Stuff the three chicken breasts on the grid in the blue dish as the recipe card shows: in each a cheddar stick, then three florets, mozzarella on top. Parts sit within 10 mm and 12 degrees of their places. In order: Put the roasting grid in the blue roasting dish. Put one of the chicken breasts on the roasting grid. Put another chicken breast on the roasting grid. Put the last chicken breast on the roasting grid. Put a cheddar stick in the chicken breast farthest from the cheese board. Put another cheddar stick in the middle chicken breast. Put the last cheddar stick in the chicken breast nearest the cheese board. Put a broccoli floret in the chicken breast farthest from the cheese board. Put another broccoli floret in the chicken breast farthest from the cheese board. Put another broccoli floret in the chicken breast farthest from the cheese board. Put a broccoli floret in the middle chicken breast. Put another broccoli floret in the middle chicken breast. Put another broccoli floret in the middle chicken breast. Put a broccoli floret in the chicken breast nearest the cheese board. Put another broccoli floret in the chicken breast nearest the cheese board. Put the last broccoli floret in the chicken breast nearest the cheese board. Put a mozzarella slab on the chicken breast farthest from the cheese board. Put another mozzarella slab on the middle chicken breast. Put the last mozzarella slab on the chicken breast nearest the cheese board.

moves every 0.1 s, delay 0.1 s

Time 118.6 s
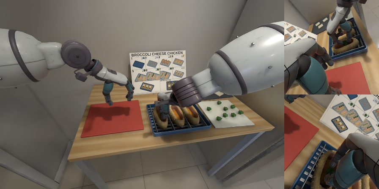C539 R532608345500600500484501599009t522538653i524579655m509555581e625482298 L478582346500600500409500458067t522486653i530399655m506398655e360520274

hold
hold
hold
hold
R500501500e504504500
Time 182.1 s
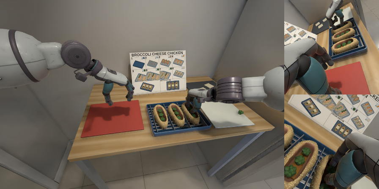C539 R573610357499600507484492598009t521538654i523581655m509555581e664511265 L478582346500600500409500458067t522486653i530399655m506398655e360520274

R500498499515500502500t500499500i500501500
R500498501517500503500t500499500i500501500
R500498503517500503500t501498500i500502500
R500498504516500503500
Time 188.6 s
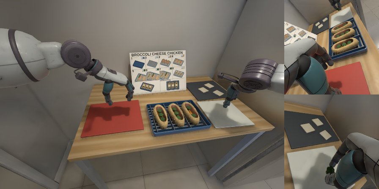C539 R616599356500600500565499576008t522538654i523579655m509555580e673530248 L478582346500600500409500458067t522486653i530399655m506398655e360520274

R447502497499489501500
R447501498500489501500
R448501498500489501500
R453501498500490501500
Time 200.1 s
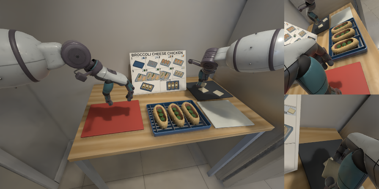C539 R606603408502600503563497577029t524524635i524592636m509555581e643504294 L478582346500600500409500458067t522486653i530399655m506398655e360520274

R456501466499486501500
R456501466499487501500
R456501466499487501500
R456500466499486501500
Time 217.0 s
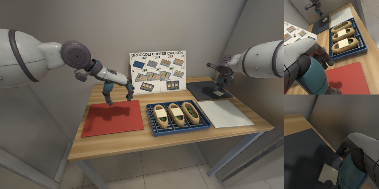C539 R646615410501600500587499550036t522519642i523598643m509554593e645512294 L478582346500600500409500458067t522486653i530399655m506398655e360520274

R500515499
R500507499
R501504499
hold
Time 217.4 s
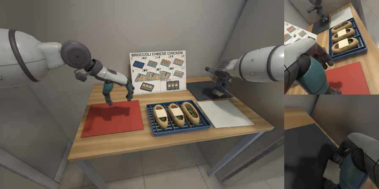C539 R646621410501600500586499551036t522520641i523598643m509554593e644514296 L478582346500600500409500458067t522486653i530399655m506398655e360520274

Rt501499501
Rt501501497i501498497
R501506500t502505492i502495492
R501507500t502508492i502492492
R500505500t501510495i502491495
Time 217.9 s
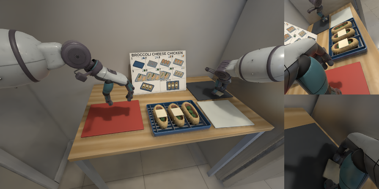C539 R646622410501600500586499551033t523521638i524595640m509554593e644514296 L478582346500600500409500458067t522486653i530399655m506398655e360520274

R500502500t500500502i500499500
Rt499500503i500497501m500500498
Rm500500497
R501502500t500502500i501497499m500500496
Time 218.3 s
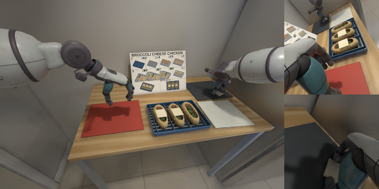C539 R646623411501600501586499551028t524524636i524592636m509554592e644515296 L478582346500600500409500458067t522486653i530399655m506398655e360520274

Rt500502499m500500497
R500501499m500500497
R500500499i500497499
R500499500
hold
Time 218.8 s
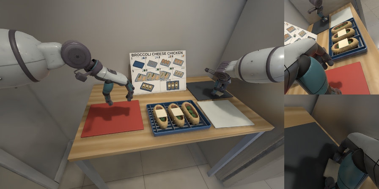C539 R646623410501600501586499551028t524524636i525592636m509554587e644514296 L478582346500600500409500458067t522486653i530399655m506398655e360520274

R500499500
R500499500
R500498500t500503499m500500499
R500497500t500504499i500496499
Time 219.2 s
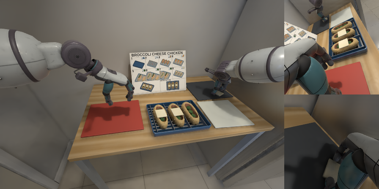C539 R646622410501600501586499551028t524524636i524592636m509554587e644514296 L478582346500600500409500458067t522486653i530399655m506398655e360520274

R500491500t500505499m500500498
R500482500i501495498m500500498
R498470498500498500500t501506498i501494498m500501498
R493463494500495500500t501507498m500501498
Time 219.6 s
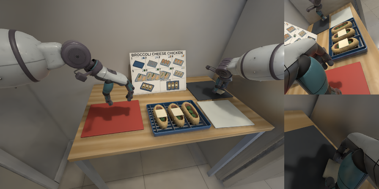C539 R646617410501600501586498551028t524524636i524592636m509554585e645513294 L478582346500600500409500458067t522486653i530399655m506398655e360520274

R482466485500490500500i501493498m500501498e517488475
R470474476500484500500t500508498m500500498e522494470
R462485470500481500500t500509498i501492498m500500498
R459494468499481500500
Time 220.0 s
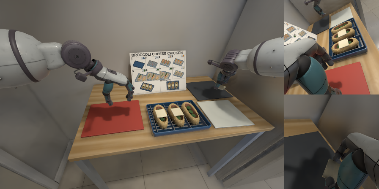C539 R636604403502600502576498565029t524524636i525591636m509555582e651508285 L478582346500600500409500458067t522486653i530399655m506398655e360520274

R458500467499481501500t500510497i501491497m500500498
R457501467499481501500
R457500467499481501500
R457500467499480501500m500501498
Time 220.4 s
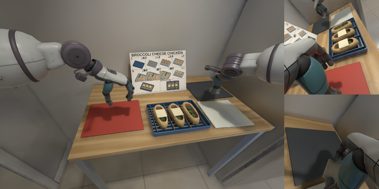C539 R621603391502600502558498581028t524524636i524592636m509555581e659509273 L478582346500600500409500458067t522486653i530399655m506398655e360520274

R457501466499480501500
R457501466499481501500
R457500467499481501500
R457500467499481501500e508509488
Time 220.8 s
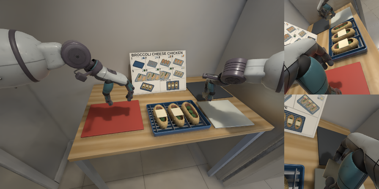C539 R600603375501600502530498595029t524524636i524592636m509556579e664512266 L478582346500600500409500458067t522486653i530399655m506398655e360520274

R457501467499480501500e506509491
R458501468499481501500e504506494
R461500470499482501500
R465500473499484501500
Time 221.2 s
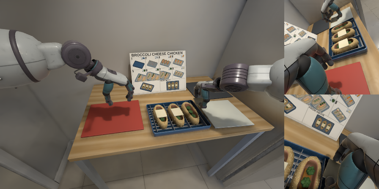C539 R585603363501600502506498600029t524524636i524592636m509556579e666515262 L478582346500600500409500458067t522486653i530399655m506398655e360520274

R473500479499488501500
R481501485499491501500
R490501492
hold
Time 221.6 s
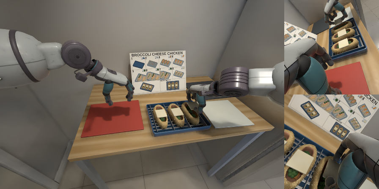C539 R572602354500600501486499599029t524524636i524592636m509556579e666515262 L478582346500600500409500458067t522486653i530399655m506398655e360520274

hold
hold
R500506500499500500500
R500512500
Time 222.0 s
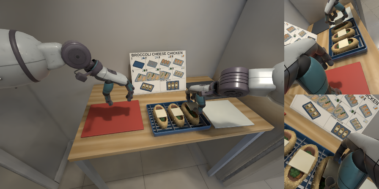C539 R572603354500600501486499599029t524524636i524592636m509556579e666515262 L478582346500600500409500458067t522486653i530399655m506398655e360520274

R500516501499500500500
R500515501
R500513500
R499509499
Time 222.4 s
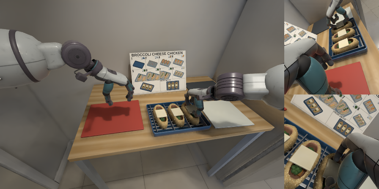C539 R572609354500600499486501599029t524524636i524592636m509556579e665515264 L478582346500600500409500458067t522486653i530399655m506398655e360520274

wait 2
R500500500
hold
Rt500508497i501493498
R500499500t500503499i500498499
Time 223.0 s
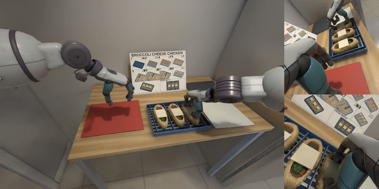C539 R572611353500600500486500599029t524524636i524592636m509556579e665515265 L478582346500600500409500458067t522486653i530399655m506398655e360520274

R500498500t500500501i500500501
R500497500t500499502i500501502
R500496500t498499502i499501503
R500496500t499497504i499503504m500499502
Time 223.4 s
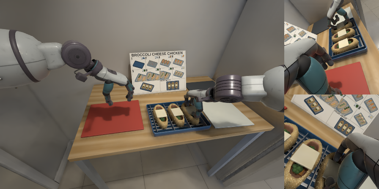C539 R572610353500600500486500599029t524524636i524592636m509556579e665515265 L478582346500600500409500458067t522486653i530399655m506398655e360520274

R500494500t498497504i499504505m500499507
R500486500t499497503
R503477501t499498502m500500507
R516471503t499498501m500500507
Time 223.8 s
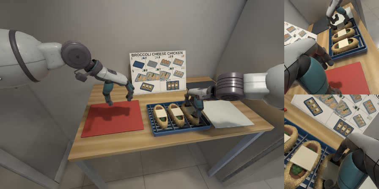C539 R572608353500600500486500599034t522521640i523596642m509555583e665514264 L478582346500600500409500458067t522486653i530399655m506398655e360520274

R530470507t500499501m500499506
R542475510t501499500m500499505
R550481512
R553485512m500500501
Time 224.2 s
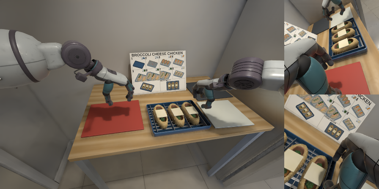C539 R583595356500600500486500599036t522519642i523597643m509554592e671521253 L478582347500600500409500458067t522486653i530399655m506398655e360520274

R553486513
R552486513
R551485512
R548486511
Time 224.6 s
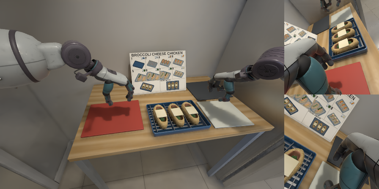C539 R605589362499600500486500599036t523519641i523597643m509554593e675538241 L478582346500600500409500458067t522486653i530399655m506398655e360520274

R543488511
R534491509
R523493506
R512496503
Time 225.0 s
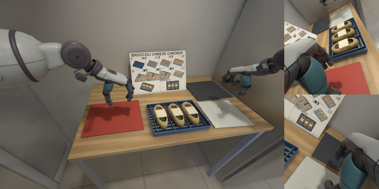C539 R623584366499600500486500599036t523519641i523597643m509554593e676546238 L478582346500600500409500458067t522486653i530399655m506398655e360520274

hold
hold
hold
hold
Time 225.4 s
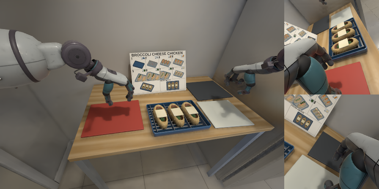C539 R626582367500600500486500599036t523519641i523597643m509554593e676547238 L478582346500600500409500458067t522486653i530399655m506398655e360520274

hold
hold
hold
hold
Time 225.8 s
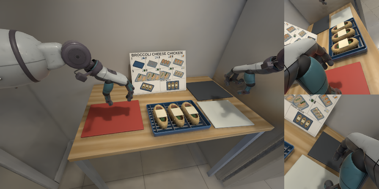C539 R626583367500600500486500599036t523519641i523597643m509554593e676547238 L478582346500600500409500458067t522486653i530399655m506398655e360520274

hold
hold
hold
hold
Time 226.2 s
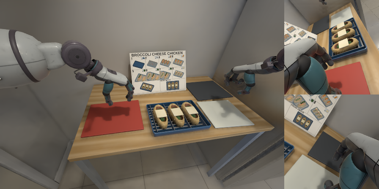C539 R626583367500600500486500599036t523519641i523597643m509554593e676547238 L478582346500600500409500458067t522486653i530399655m506398655e360520274

done
